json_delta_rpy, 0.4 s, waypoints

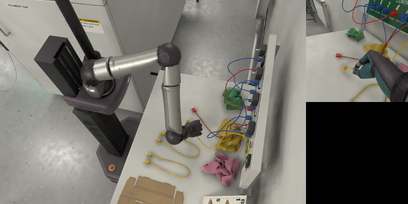R 485 14 62, -24 34 -91, 82 57 0, 0, tips 15 39 125, 17 51 126, 6 45 63, -10 43 56, -22 42 51. Base. Camera 635 -531 1276, -27 45 -85, 94 30 -14

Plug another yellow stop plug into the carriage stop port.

{"arm": {"position": {"x": 0.0, "y": 0.3, "z": 0.4}, "thumb": {"thumb_x": 1.6, "thumb_y": 20.8, "thumb_z": -8.0}, "index": {"index_x": 3.8, "index_y": -18.3, "index_z": -7.7}, "middle": {"middle_x": 0.0, "middle_y": -0.8, "middle_z": 0.6}, "ring": {"ring_x": 0.0, "ring_y": -0.3, "ring_z": -0.1}, "little": {"little_x": 0.6, "little_y": -0.8, "little_z": 0.2}}}
